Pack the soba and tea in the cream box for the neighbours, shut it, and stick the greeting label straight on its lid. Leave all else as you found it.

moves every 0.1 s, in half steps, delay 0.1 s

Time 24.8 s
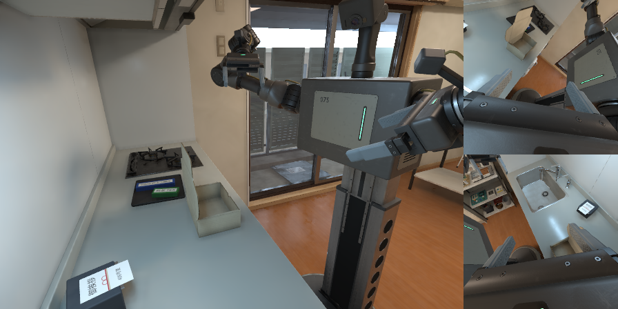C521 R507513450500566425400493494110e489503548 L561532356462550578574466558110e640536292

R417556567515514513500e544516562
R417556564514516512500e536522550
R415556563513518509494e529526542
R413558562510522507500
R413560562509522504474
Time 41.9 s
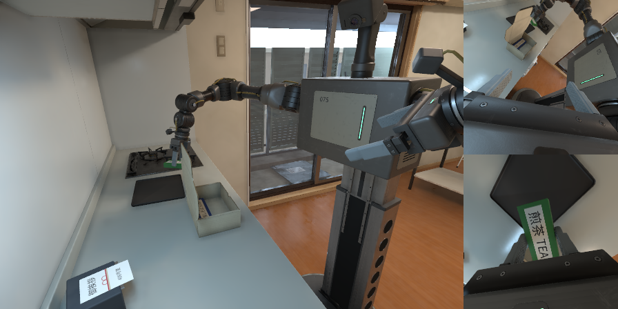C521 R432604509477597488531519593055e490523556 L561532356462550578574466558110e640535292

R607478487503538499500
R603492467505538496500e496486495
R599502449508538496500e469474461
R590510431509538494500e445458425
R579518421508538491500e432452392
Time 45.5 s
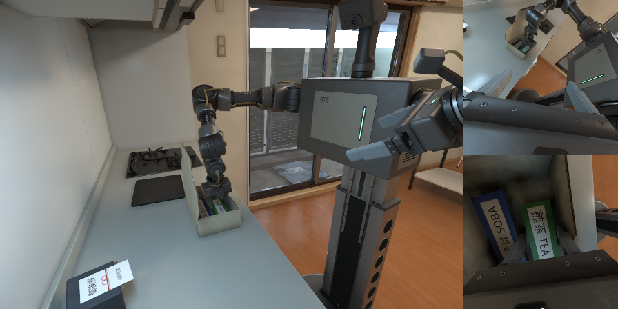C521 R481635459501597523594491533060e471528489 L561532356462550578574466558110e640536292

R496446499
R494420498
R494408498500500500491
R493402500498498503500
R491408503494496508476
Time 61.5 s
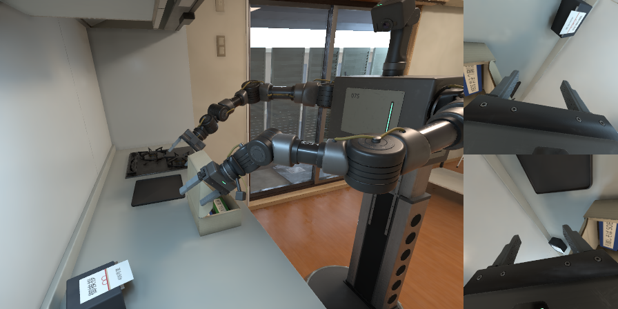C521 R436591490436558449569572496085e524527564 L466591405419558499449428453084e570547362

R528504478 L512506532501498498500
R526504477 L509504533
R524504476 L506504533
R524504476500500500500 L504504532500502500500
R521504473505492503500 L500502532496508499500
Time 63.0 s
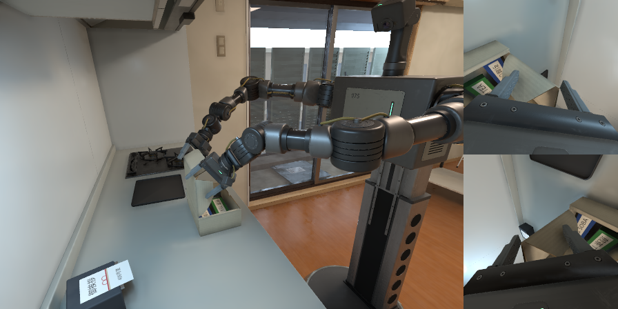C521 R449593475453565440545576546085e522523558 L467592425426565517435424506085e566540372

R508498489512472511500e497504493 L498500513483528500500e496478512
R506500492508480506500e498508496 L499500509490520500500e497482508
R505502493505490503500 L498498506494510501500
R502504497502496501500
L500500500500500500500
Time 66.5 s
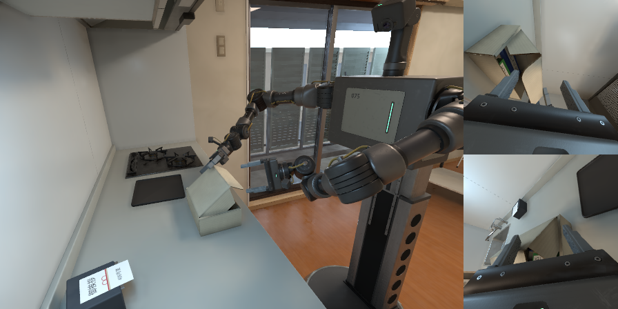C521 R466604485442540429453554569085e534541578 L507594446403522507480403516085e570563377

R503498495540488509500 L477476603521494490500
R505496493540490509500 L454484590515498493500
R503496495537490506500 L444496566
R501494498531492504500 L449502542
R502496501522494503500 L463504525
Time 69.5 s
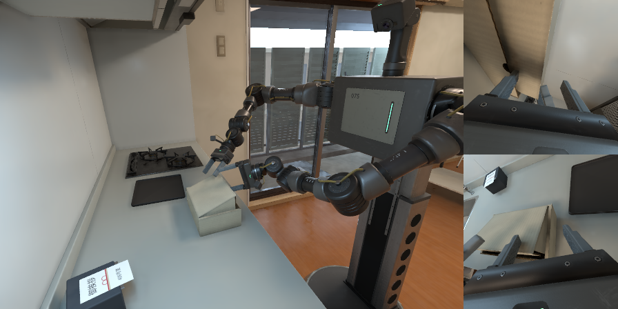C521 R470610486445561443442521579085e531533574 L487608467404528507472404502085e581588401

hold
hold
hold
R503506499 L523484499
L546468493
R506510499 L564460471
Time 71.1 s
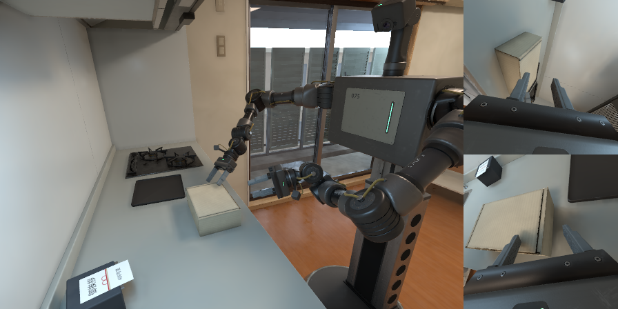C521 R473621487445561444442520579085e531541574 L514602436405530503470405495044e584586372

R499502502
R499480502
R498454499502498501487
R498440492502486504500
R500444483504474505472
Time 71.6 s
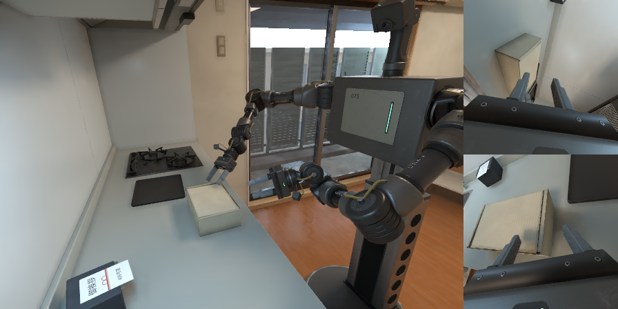C521 R473618487445561444442520579085e532539575 L513602435405530502470405495044e584586372

R498460482507464507500
R496476481507462507477
R498484479507460507500e487480484
R498482479506460509485
R499482480506460509500
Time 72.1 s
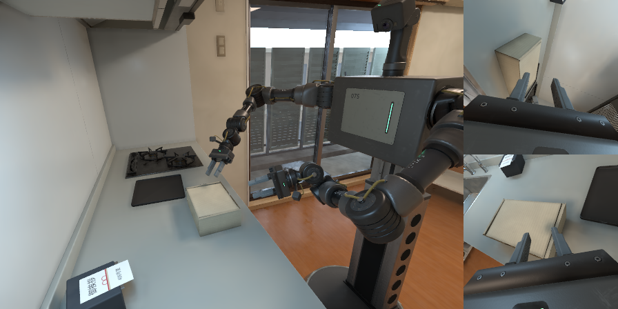C521 R473609483459562433421513560042e531534575 L513602436405530502470405495044e584586372

R501484481506460509485
R498482482506460509500
R498482482507460507486
R500484483505462506500
R499486484505468506500e484492474
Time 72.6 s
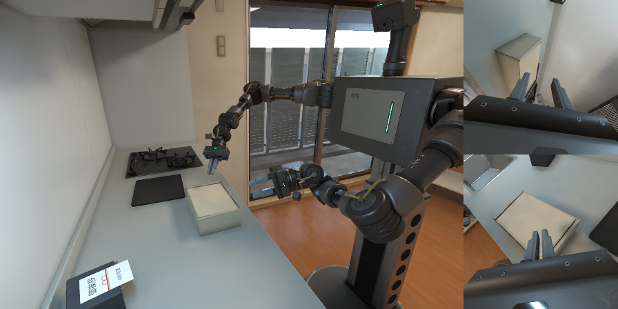C521 R473605478479563425405504530000e527529569 L513602435405530502470405495044e584586372

R500492490504478505500e490500483
R499494494501488503500
hold
hold
hold
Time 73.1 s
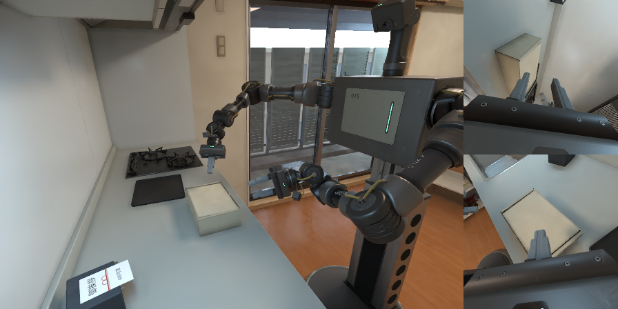C521 R472603476490564424401500513000e525529565 L513602435405530502470405495044e584586372

hold
B504500499
B516500496
R498502499 B532500491
B545499487
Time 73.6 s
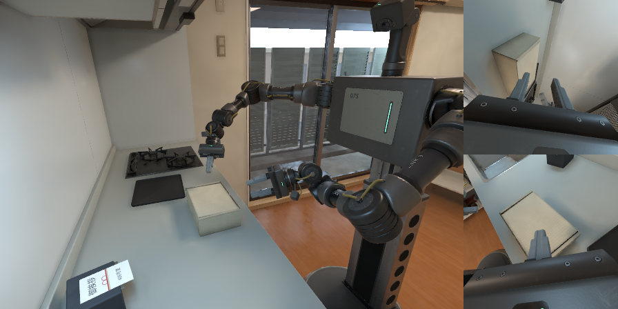C521 R470602476489564424401499514000e523529565 L510601435405530503470405496044e581586371

R488508496501500498500 L488508496501500498500 B552499485
B551499487
B545500489
B532500491
B516500494
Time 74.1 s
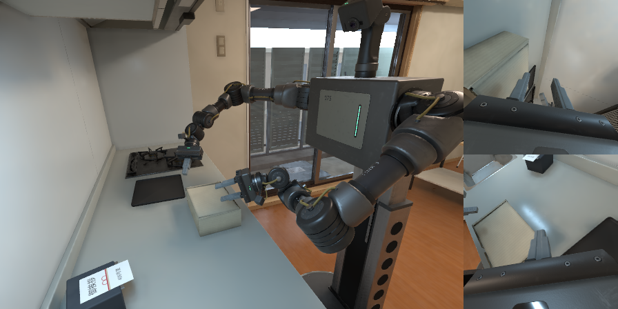C521 R444604475486564425402500519000e504529562 L482603432405531508469405497044e552586365

R509494501
hold
hold
hold
hold
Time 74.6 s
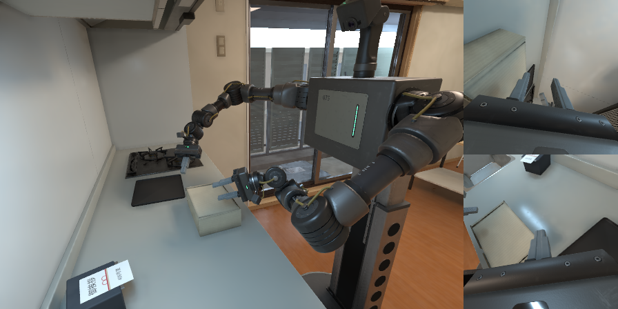C521 R443602476485564425402500520000e501529562 L482602433405530508470405497044e548586365

hold
hold
hold
hold
hold
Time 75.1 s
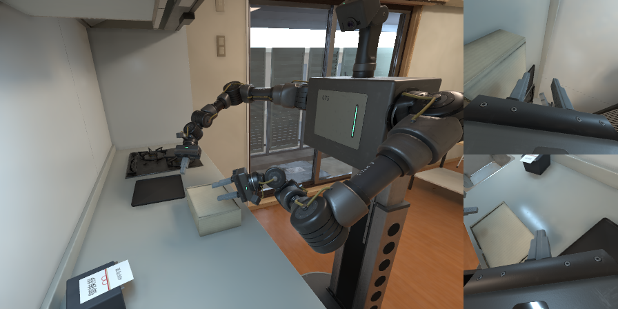C521 R443603476485564425402500520000e501529562 L481602433405530508469405497044e548586365

R526508487500496500500 L485494473501496498500e515510479
R554516474500492500500 L472486446501492498500e521508456
R571518469500490500500 L461484417504488498500
R565516470500490500500 L455488403504486498500
R541512480 L449496394505484496500
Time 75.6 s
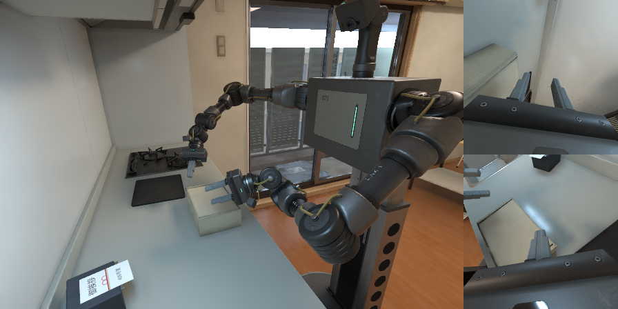C521 R453606472488564424401500515000e502529563 L475600422405531503468405494044e551587358

L448506396505484496500
L449514399505486496500
L449520401507488497500
L448526403507488497500
R501498498 L447530405507488497500
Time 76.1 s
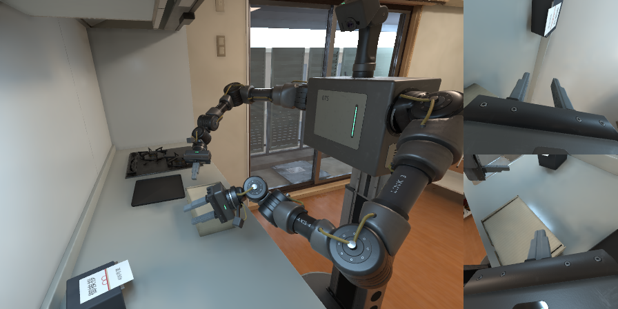C521 R456607470490564424401500513000e502530563 L462603396406534492467407485044e561589343

L442534408505490496500
R500500500 L437536415505494496500
L432538423505496496500e490492500
L428536433506498499500e479486510
L433528449506500499500
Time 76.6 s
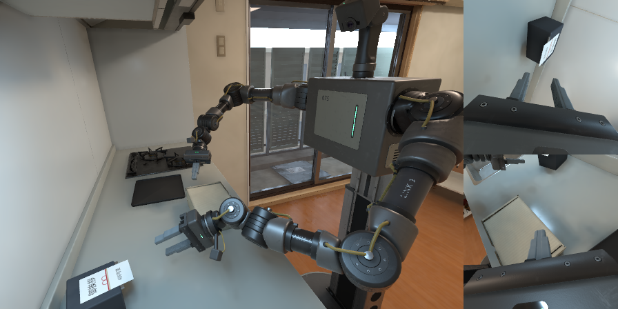C521 R456607470490564424401500513000e502530563 L447612374408537488466409478044e564590340

L447520468504502498500
L465508483
L483504493500502500500
L494500498
hold
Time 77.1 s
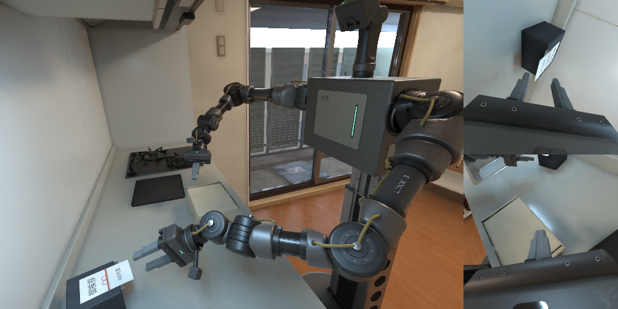C521 R456607470490564424401500513000e502530563 L437616368408539490465410476044e559587344

hold
hold
L481504496
L463508494
L456510494500498500500
L460510494
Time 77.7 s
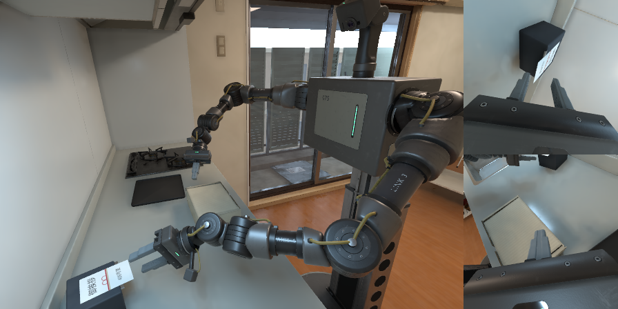C521 R456607470490564424401500513000e502530563 L433616367408538489465409476044e556586346

L463508497
L469506496
L482504497
hold
hold
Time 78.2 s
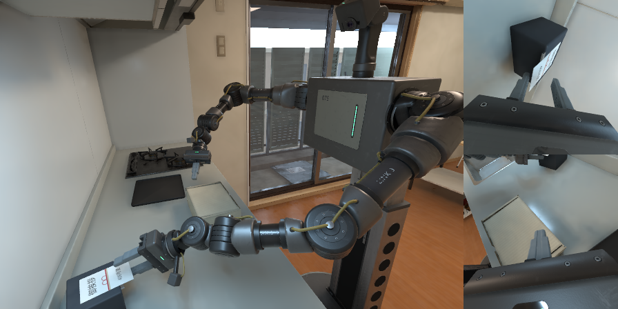C521 R456607470490564424401500513000e502530563 L425618366408538489465409476044e549583354

L500500500500500500460
L500500500500500500460
L500500500500500500460
hold
L500500500500500500470
hold
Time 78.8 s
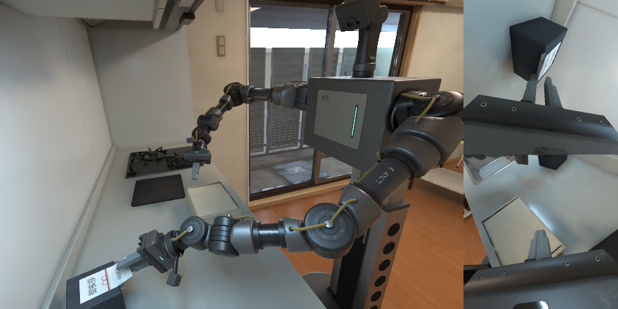C521 R456607470490564424401500513000e502530563 L424618366408538489465409476009e549583354

hold
hold
L500500500
hold
hold
L498482499
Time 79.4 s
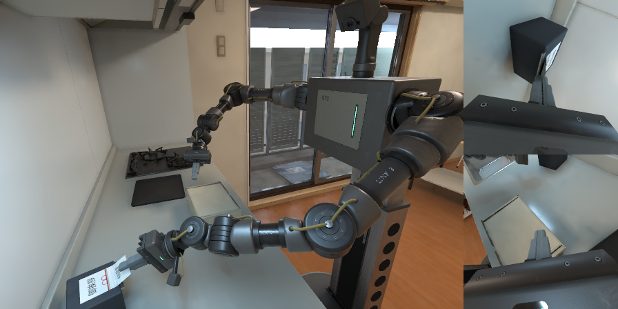C521 R456607470490564424401500513000e502530563 L425618366408539489465409476000e549583354

L497462498
L498436499
L507418505
L520404521501504496500
L533410540502508490500
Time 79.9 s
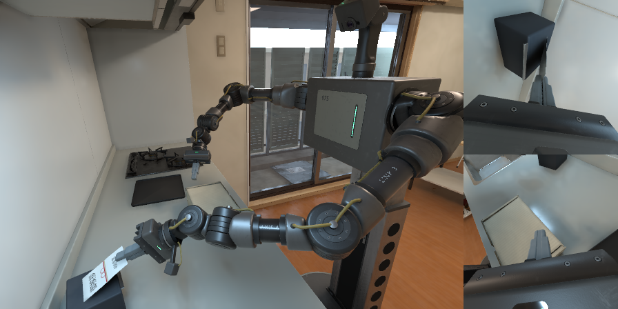C521 R456607470490564424401500513000e502530563 L424608366408538489465409476000e549580350

L545428565504510488500
L553450585504510488500
L560468600504510491500
L559478604502510494500e501518520
L561488605502510497500e500520524
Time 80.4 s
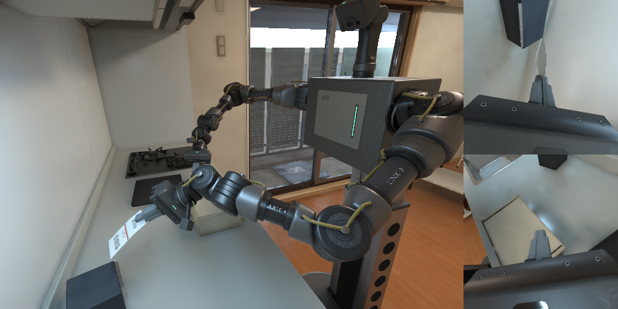C521 R456607470490564424401500513000e502530563 L436591383411546496456413477000e550579347

L561492608501508498500
L561496608503508499500
L558498606502508501500
L559502607501508503500
L561504605501508503500
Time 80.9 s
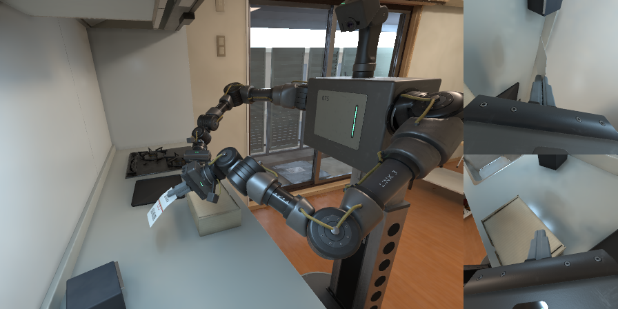C521 R456607470490564424401500513000e502530563 L450589409412547503453414479000e550584354

L560506603501508506500
L560510603501508506500
L559514604499506504500
L559518604499506504500
L560524603498506506500
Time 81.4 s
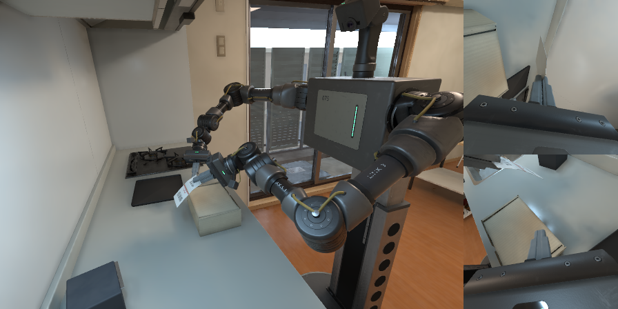C521 R456607470490564424401500513000e502530563 L465591435410544509455412481000e545581360

L559532594497506508500
L549536573495504507500
L535536548497502505500
L521526526
L511514512
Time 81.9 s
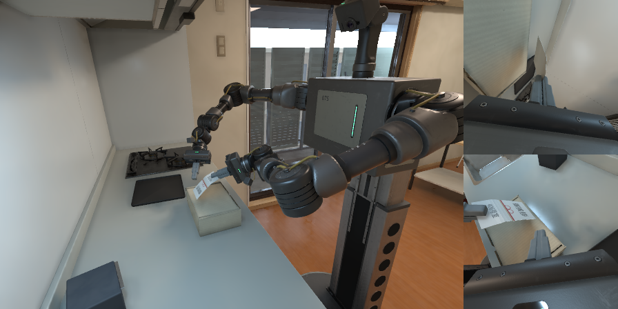C521 R456607470490564424401500513000e502530563 L478598455408538511460409485000e534566373

hold
hold
hold
R506506480 L502520504497498501500
R513512460 L504540508497496501500
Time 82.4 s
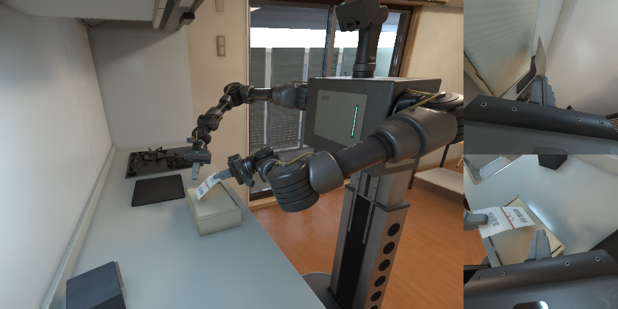C521 R456607470490564424401500513000e502530563 L479600457408538511460409485000e534566375

R518516449 L505546511497494501500
R518514449 L505542506
R517514448 L508534506
R517516451 L509528504
R516522455 L509524504
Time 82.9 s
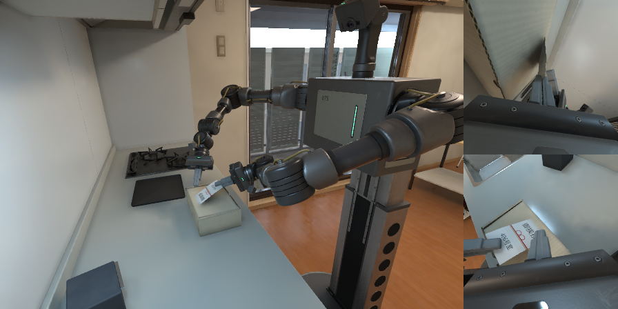C521 R460610459490564424401500513000e498533557 L480610459408538507461409486000e533566381

R513526463e486514471 L510526502
R509532472e488516472 L509526501
R506530480 L508522503
R505530489 L505514503
R502522497 L503506502498500499513
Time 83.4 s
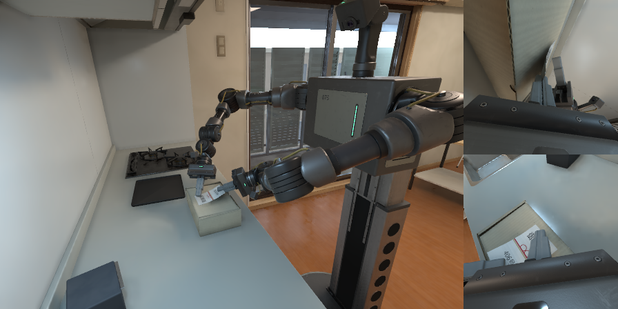C521 R463617450490564424401500513000e495537550 L482616460408538508461409485000e534566384

R502514501
hold
hold
hold
hold
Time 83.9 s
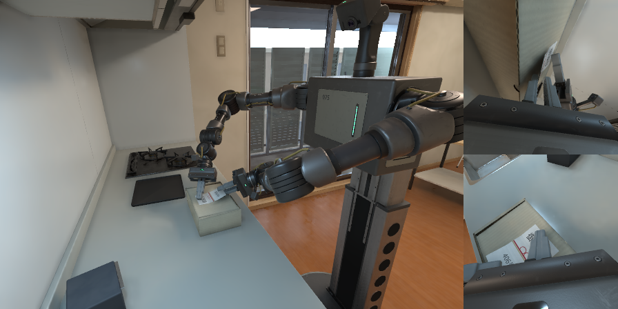C521 R463619449490563423401500513000e495539549 L483617460408539507461409486013e534566384

hold
hold
R502508501 L520492502
R505508503 L540484501503498499507
R518508510 L557472491
R530508513 L560466473500500500521
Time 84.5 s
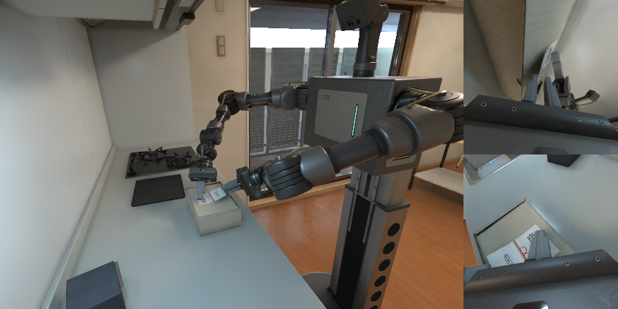C521 R464619449490563423401500513000e495539549 L488614460408539507461409485020e533565385

R537508516 L561456450
R539508515 L560452427500498500516e483438454
R537508516 L558448416e489444439
R539508515 L555448417500498500511e495450438
R539508517 L549452427e498454447
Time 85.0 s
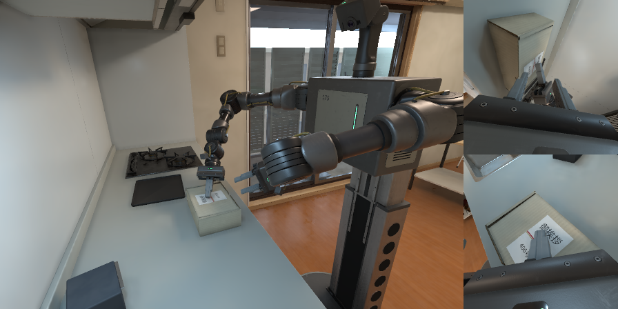C521 R472619453489563423401500513000e497539554 L503603445408539507461409485057e529551377

R539510517 L539462440e501468452
R537508516 L524478466e503488471
R539508515 L507492486
R537508513
R531508514
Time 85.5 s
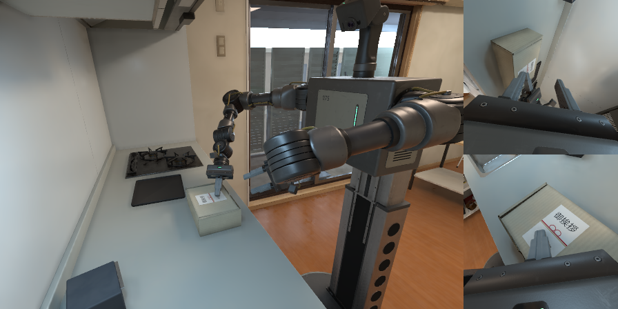C521 R482619456490564423401500513000e501540560 L511597435408539507461409485060e529545368

R522506510
R513506506
hold
R502506501
hold
hold
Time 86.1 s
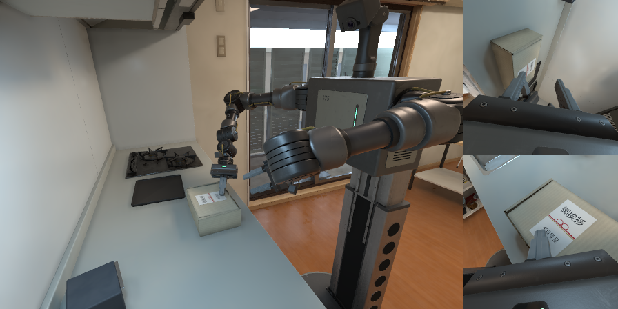C521 R486620458490564424401500513000e502540563 L510597435408539507461409485060e530545368

R501480503e499480502
R502456508503500499514e505464513
R498434530e523452538
R499432558500500500531
R498438584
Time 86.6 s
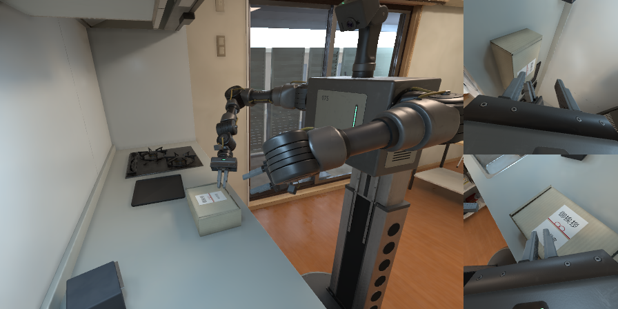C521 R485611462490565424401500513019e504535566 L510597435408539507461409485060e530545368

R495442594500500500523
R495446599
R494446596500500500513
R496456580
R497466561
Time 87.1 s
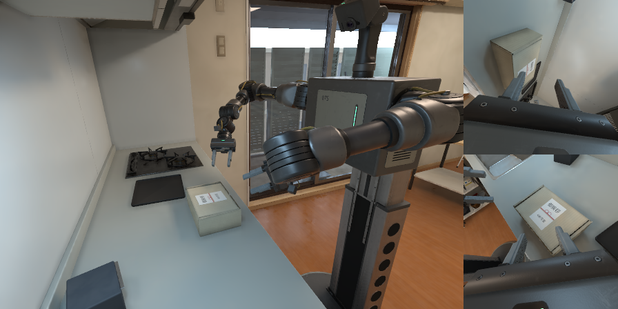C521 R484597485489564424401500514058e522528585 L510597435408539507461409485060e529545368

R498478538
R496490519
R498498506
R499500502501500498503
hold
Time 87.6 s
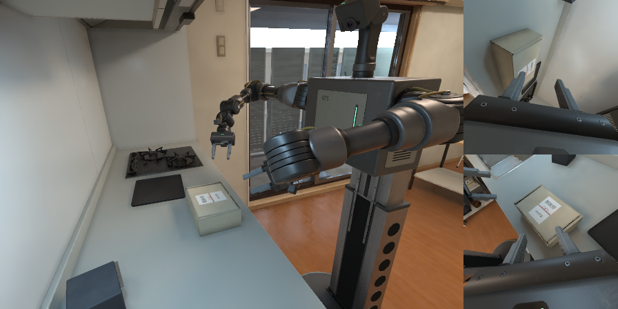C521 R484593492490564424401500514058e530528591 L510597435408539507461409485060e530545368

hold
hold
hold
hold
hold
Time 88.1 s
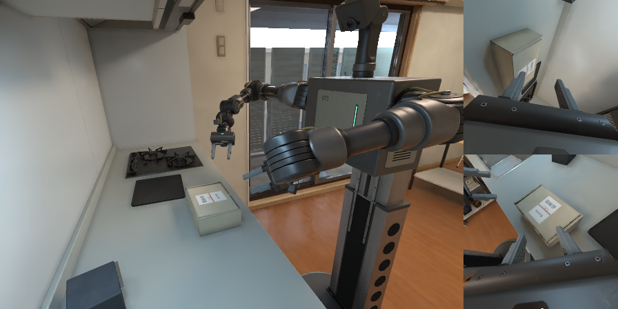C521 R484593492490564424401500514061e530528591 L510597435408539507461409485060e530545368

hold
hold
hold
hold
hold
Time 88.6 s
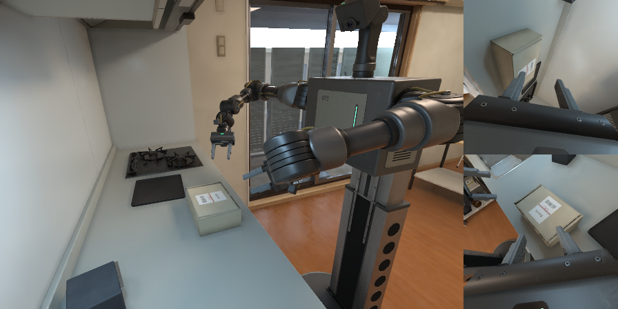C521 R484593492490564424401500514061e530528591 L510597435408539507461409485060e530545368

done
